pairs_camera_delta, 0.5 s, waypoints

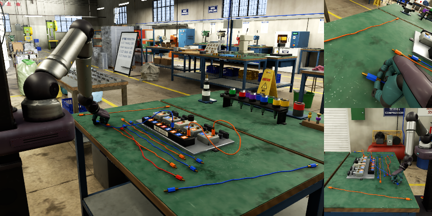R -359 97 1542, -22 83 51, 75 -18 63, 0, tips 18 35 106, 19 55 108, 7 43 67, -9 40 59, -21 40 54. Base. Camera 510, 0 -96 -27

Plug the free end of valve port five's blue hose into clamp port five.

position x=-1 y=-11 z=-4 rotation rx=+0.0 ry=+0.0 rz=+0.1 thumb thumb_x=+0 thumb_y=+3 thumb_z=-1 index index_x=+1 index_y=-4 index_z=-1 middle middle_x=+0 middle_y=+1 middle_z=-2 ring ring_x=-1 ring_y=+2 ring_z=-2 little little_x=+0 little_y=+1 little_z=-1 | base forward=+0 left=+0 turn_left=+0.0
